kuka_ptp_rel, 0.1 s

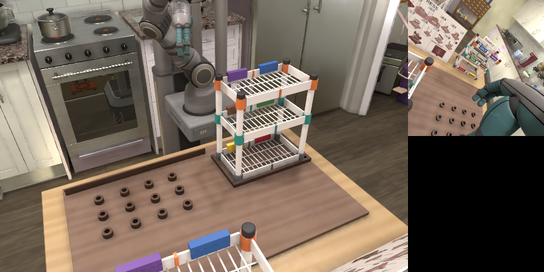R joints 94 40 124 70 -63 96 28, 408 -185 370, 0 0 -100, 88 -48 0, 60, tips 13 3 104, 20 76 105, 5 76 105. Torso joints 477. Base. Camera 1145 -474 663, -75 33 -57, 43 90 -3

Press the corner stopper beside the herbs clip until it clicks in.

PTP_REL {A1 1.34, A2 0.84, A3 0.13, A4 1.77, A5 -0.22, A6 -0.79, A7 0.46}
GRIP(60.3)
